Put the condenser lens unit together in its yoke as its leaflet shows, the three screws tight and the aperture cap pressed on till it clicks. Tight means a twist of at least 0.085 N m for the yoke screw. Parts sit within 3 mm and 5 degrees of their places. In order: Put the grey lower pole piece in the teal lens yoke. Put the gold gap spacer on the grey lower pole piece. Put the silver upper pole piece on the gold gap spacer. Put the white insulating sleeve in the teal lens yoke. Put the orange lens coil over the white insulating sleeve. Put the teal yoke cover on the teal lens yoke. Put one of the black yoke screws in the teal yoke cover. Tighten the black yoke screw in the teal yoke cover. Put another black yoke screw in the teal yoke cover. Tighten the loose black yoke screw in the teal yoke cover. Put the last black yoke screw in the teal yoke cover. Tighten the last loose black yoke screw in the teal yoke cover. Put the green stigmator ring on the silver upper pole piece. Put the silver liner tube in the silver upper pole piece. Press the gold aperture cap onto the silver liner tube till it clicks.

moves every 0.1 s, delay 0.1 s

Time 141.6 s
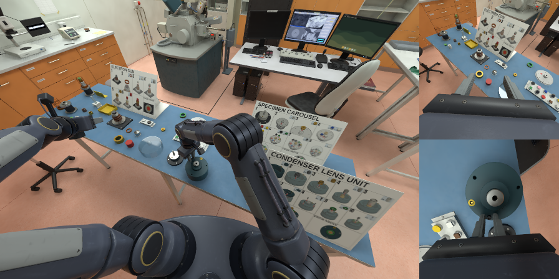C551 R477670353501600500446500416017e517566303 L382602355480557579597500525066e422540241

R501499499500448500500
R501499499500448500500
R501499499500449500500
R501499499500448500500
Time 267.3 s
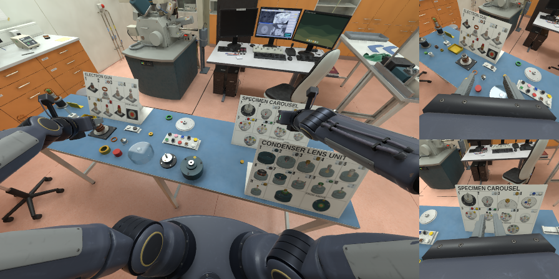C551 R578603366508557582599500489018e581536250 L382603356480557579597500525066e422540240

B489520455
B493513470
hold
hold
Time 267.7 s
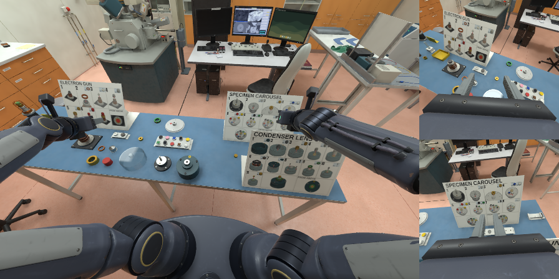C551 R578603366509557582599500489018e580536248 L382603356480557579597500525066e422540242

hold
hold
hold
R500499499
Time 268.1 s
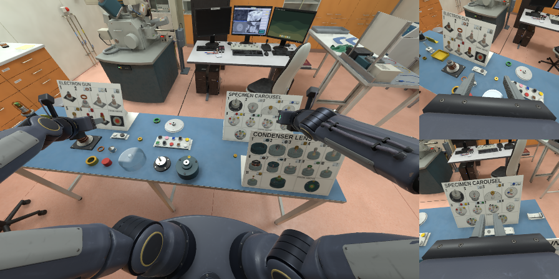C551 R578603366509557582599500489018e580536247 L382603356480557579597500525066e421540242

hold
hold
L501499501500500500506
L504497513500501500500
L507495527500503500500
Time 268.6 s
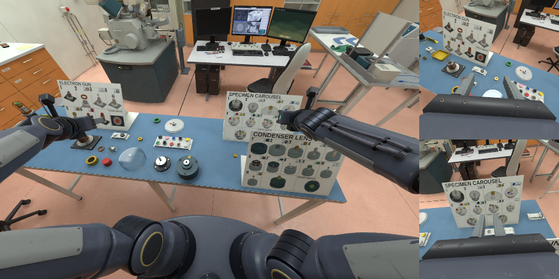C551 R578603366509557582599500489018e580536247 L382603357480557579597500525066e421540242

L511495539500504500500
L513494546500504500500
L513494549500504501500
L514497549500504501500e522498556
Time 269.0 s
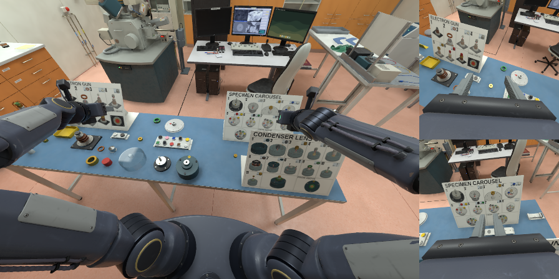C551 R578603366509557582599500489018e580536247 L387600375485558580598500519072e424537258

L514504549500505500500e514506553
L512511548500505499500
L513518547501505500500
L512525544501505500500
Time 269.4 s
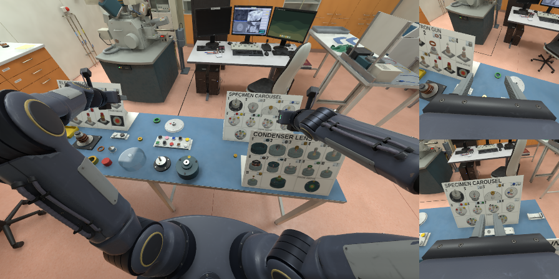C551 R578603366509557582599500489018e580536247 L392603397491558581599500511072e432539282

L511531539500505500500
L510534535500505500500
L509538532501504500500
L508541528501504499500
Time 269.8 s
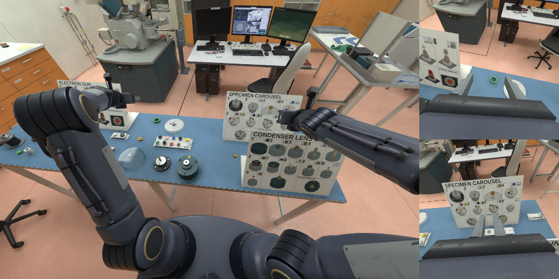C551 R578603366508557582599500489018e580536247 L397618414497559581600501503072e430548301

L508544528500504499500
L507544528500504500500
L507542527501504500500
L507541527501504500500
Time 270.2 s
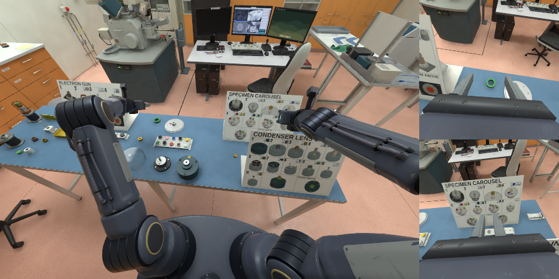C551 R578603365508557582599500489018e580536246 L401638427502559581600500497072e426562315

L507542527500504500500
L508543527500504500500
L507543523500503500500
L504541517500502500500
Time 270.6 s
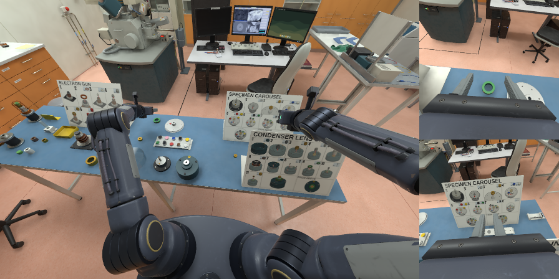C551 R578603365509557582599500489018e580536246 L404657440508559580600500491072e424581327

L502536509501502500500
L500529503
L499516500
L500504499
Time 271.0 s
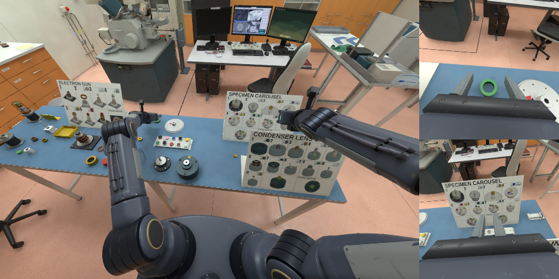C551 R578603365509557582599500489018e580536246 L405672444510559580599500488072e423596333

hold
hold
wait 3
L499498499
hold
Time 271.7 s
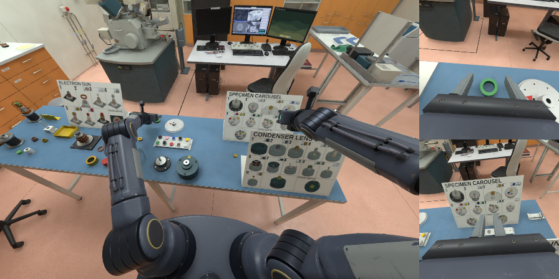C551 R578603365509557582599500489018e580536246 L405672444509559581599500488072e422597333

hold
hold
L502509498
L504518498499499500500
L503521499
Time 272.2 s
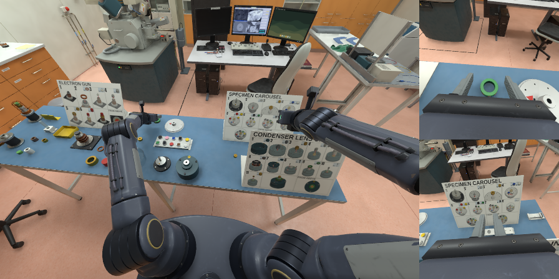C551 R578603365509557582599500489018e580536246 L405674444509559581599500488072e422598333

L502518499
L500511498
L500502499
hold
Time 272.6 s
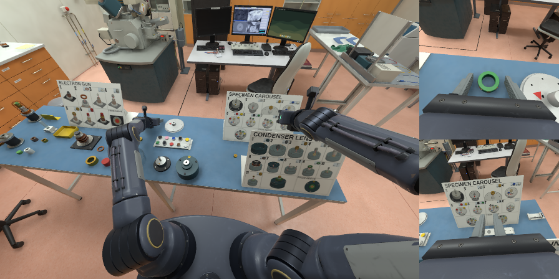C551 R578603365509557582599500489018e580536246 L406682443509559580599500489072e422604334

hold
hold
L500499499500500500460
L500499499500500500460
L501499498500500500460
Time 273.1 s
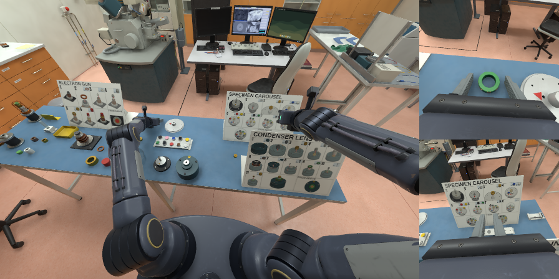C551 R578603365509557582599500489018e580536246 L406682444509559580599500489072e422604334

L501499498500500500460
L500499499501500500460
L500499499501500500490
L500499499500500500490
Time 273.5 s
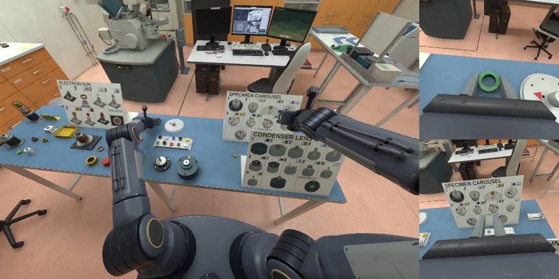C551 R578603365509557582599500489018e580536246 L406682444509559580599500489047e421604334

L500499499500500500490
hold
hold
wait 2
L501487498
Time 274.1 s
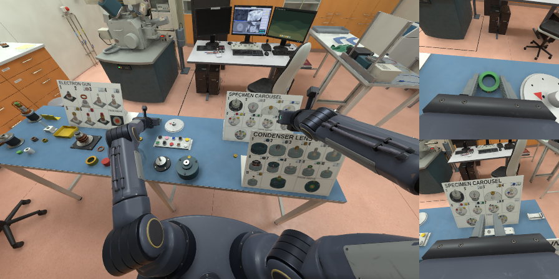C551 R578603365509557582599500489018e580536246 L406682444509559580599500489047e421604334

L501475498
L505468493500501500500
L510469485500502500500
L516473473500504500500e494459484
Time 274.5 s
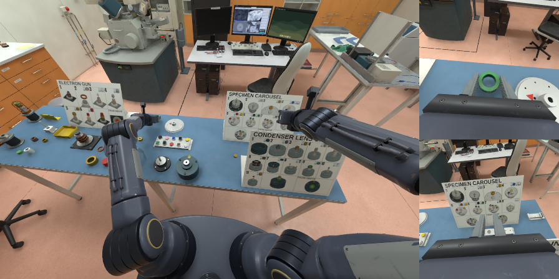C551 R578603365509557582599500489018e580536246 L407673442509559580599500489047e422596332

L524478463500506500500e487457476
L529481457500507500500e480462471
L530484456499508500500e479469470
L530485456499508500500e481473470
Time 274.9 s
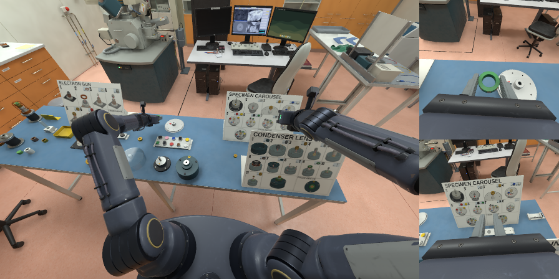C551 R578603365509557582599500489018e580536246 L416663428515559580598500482047e415578322

L530485455500507500500e485475471
L531485454500507499500e493475473
L531486454500508500500
L531489455500508500500
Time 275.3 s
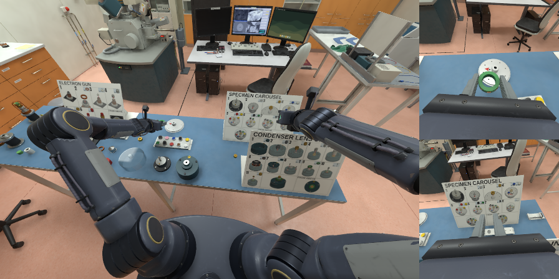C551 R578603366509557582599500489018e580536247 L429657410523559577596500471047e409566309

L532490455500507500500
L531491455500507500500
L530492455500507499500
L531493454500507499500
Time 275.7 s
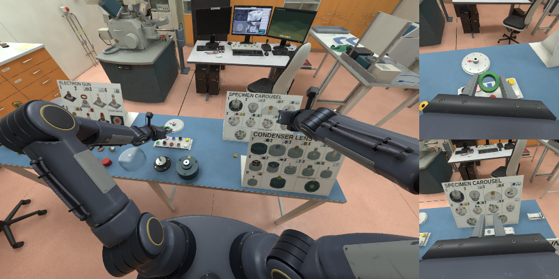C551 R578603366509557582599500489018e580536247 L442652390531559574592501461047e414555300

L530495454500507500500
L531496453500507500500
L530496454500507500500
L530497455499507500500
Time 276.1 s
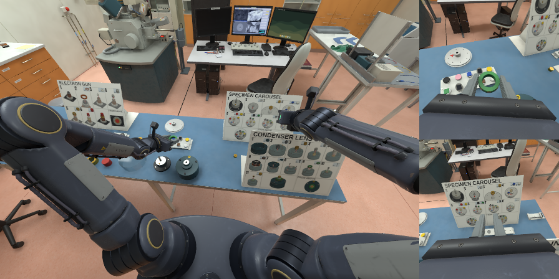C551 R578603366509557582599500489018e580536247 L455650370539559571588500452047e418548291

L529499456499507500500
L527505459500507500500
L524512464500506499500
L515520478
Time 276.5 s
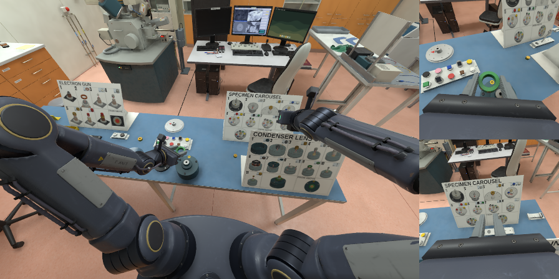C551 R578603366509557582599500489018e579536247 L468650352545559566582501443047e421544286

L506523490500501500500
L501516497
hold
hold
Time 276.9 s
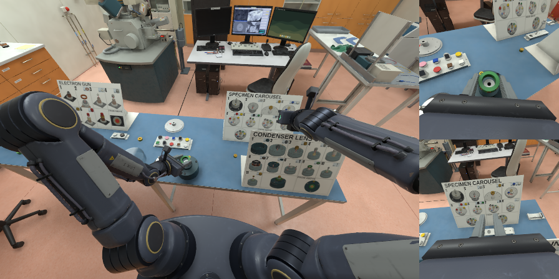C551 R578603366509557582599500489018e579536247 L472658346548559565581500441047e422549297

hold
L500500499
L502501499
L503503498
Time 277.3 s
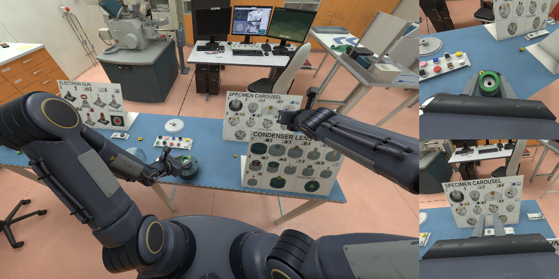C551 R578603366508557582599500489018e580536247 L472658346548559565581500441047e422549297

L502504498
L501505499
L500505499
L500505499
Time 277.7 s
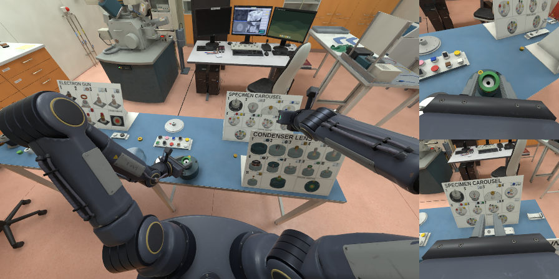C551 R578603366509557582599500489018e579536247 L472660346548559565581500441047e423551300

L500505499e496507507
L500505499
L500505499
L500505499
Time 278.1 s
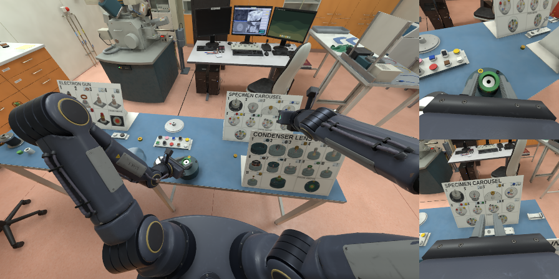C551 R578603366509557582599500489018e580536247 L473663346548559565581500441047e422553303

L500505499
L500504499
L500502499
hold
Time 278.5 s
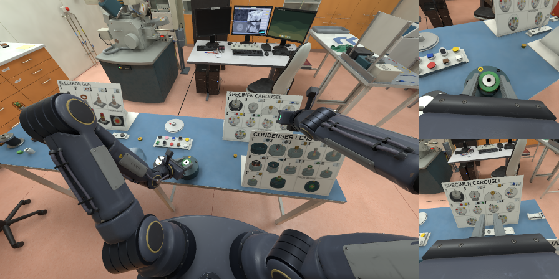C551 R578603366509557582599500489018e579536247 L472665346548559565581500441047e422555306

hold
L500499499500500500500
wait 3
R505506488 L500499499500500500515
R511514477500501500500 L500499499500500500511
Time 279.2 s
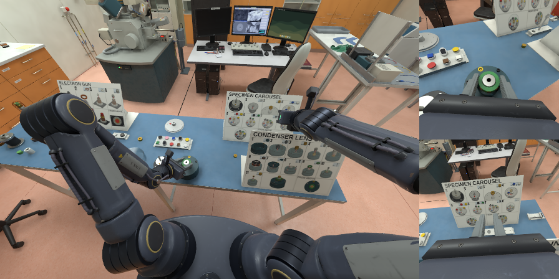C551 R578603365509557582599500489018e580536247 L473665346547559565581500441047e422555306

R516520468500502500500
R519525463500502500500 L500498499
R520526462500502500500 L500489499
R520527461500502500500 L501478500500500500482
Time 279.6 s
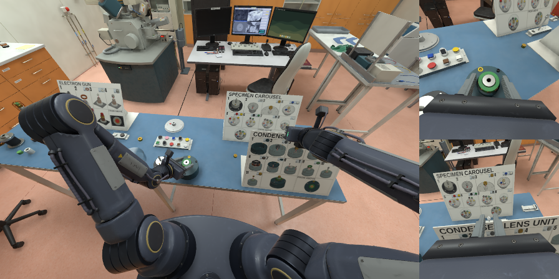C551 R586613351510557581599500487018e586539238 L472664346547559565581500441058e422555306

R521527460500502500500 L503471504500501500500
R520525462500502500500 L508471511500503500500
R520526461e524527465 L517477525500506500500
R519525462499502499500 L524488537500509500500
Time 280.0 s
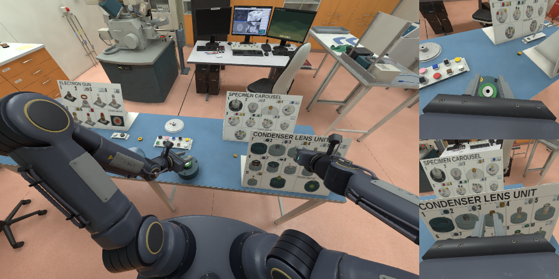C551 R594624335513557581599501484018e595546225 L475652350549559564579500438040e423546293

R522523461499503499500 L528494544500511500500
R524518462500503500500 L527496544500511499500
R522509469500502500500 L522497536500509499500
R521501476 L518498529500507500500e485522520
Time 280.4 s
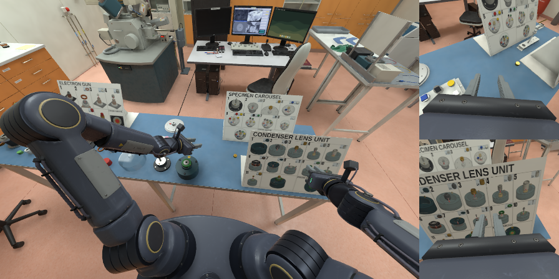C551 R604633318516557581598501481018e599557207 L487650368559559555568500427040e422551300

R520497479499502500500 L516497525500506500500e486522518
R520493481 L515497526501506499500e498517518
R521487485500502500500 L516497527501506499500
R522482487500502500500 L518497527500507500500
